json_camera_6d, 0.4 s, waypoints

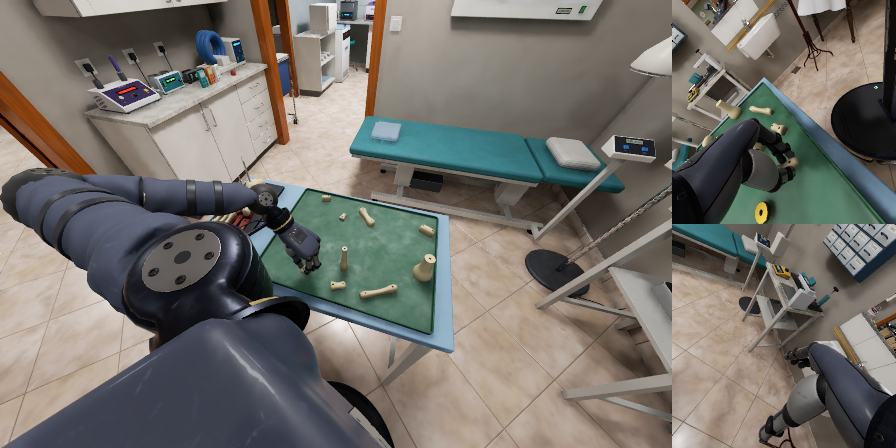R 570 390 59, 0 67 74, 87 -37 33, 96, tips 15 -12 123, 21 106 124, 4 106 125, -13 107 122, -28 104 102. L -87 119 624, 0 67 74, -88 -35 31, 8, tips 15 -34 125, 24 -57 127, 7 -57 125, -10 -40 60, -21 -40 55. Base. Head 51 48. Camera 591, 0 -67 -74
{"right": {"position": [0.570, 0.390, 0.059], "rotation": [-0.493, -0.645, 0.584, 0.870, -0.365, 0.331], "gripper": 0.096, "thumb": [0.015, -0.012, 0.123], "index": [0.021, 0.106, 0.124], "middle": [0.004, 0.106, 0.125], "ring": [-0.013, 0.107, 0.122], "little": [-0.028, 0.104, 0.102]}, "left": {"position": [-0.087, 0.119, 0.624], "rotation": [-0.469, 0.656, -0.591, -0.883, -0.349, 0.313], "gripper": 0.008, "thumb": [0.015, -0.034, 0.125], "index": [0.024, -0.057, 0.127], "middle": [0.007, -0.057, 0.125], "ring": [-0.010, -0.040, 0.060], "little": [-0.021, -0.040, 0.055]}, "base": [0.000, 0.000, 0.000], "head": [0.884, 0.831]}

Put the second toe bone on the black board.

{"right": {"position": [0.569, 0.390, 0.059], "rotation": [-0.495, -0.645, 0.583, 0.869, -0.367, 0.332], "gripper": 0.096, "thumb": [0.015, -0.012, 0.123], "index": [0.021, 0.106, 0.124], "middle": [0.004, 0.106, 0.125], "ring": [-0.013, 0.107, 0.122], "little": [-0.028, 0.104, 0.102]}, "left": {"position": [-0.246, 0.083, 0.642], "rotation": [-0.344, 0.693, -0.634, -0.939, -0.257, 0.229], "gripper": 0.000, "thumb": [0.016, -0.041, 0.123], "index": [0.023, -0.053, 0.126], "middle": [0.006, -0.054, 0.124], "ring": [-0.010, -0.040, 0.059], "little": [-0.020, -0.040, 0.056]}, "base": [0.000, 0.000, 0.000], "head": [0.882, 0.831]}
